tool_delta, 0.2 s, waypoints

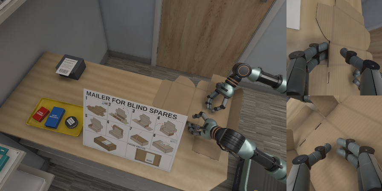R 366 879 482, -51 67 -53, -44 32 84, 10, tips 0 -15 145, 12 13 147, -12 12 145. L 253 851 394, -37 67 64, 31 -56 77, 24, tips 0 21 145, 12 -20 147, -12 -20 147. Base. Camera 905, 1 84 53, 100 -1 0

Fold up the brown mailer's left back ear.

R485504512501498502518t500500500i500500500m500537506 L496526508500500500499t500499500i500500500m500502500 B500500500
